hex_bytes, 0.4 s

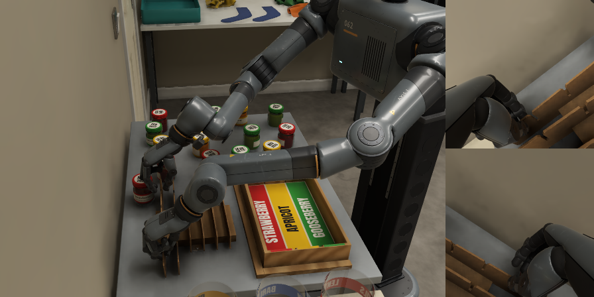R -164 705 935, 0 100 -10, -99 -1 -13, 13, tips 18 32 124, 25 62 125, 6 61 125, -13 40 67. L -135 744 740, -1 100 1, 99 1 12, 0, tips 17 -41 123, 24 -54 124, 6 -54 125, -14 -42 56. Camera 793, 0 53 85, 100 0 0

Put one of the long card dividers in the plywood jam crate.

8468028107F47B47FDDDC7F38117FF8007F27F68008008008008008008027FF800800800801FFF800800800800800800800800800800800800
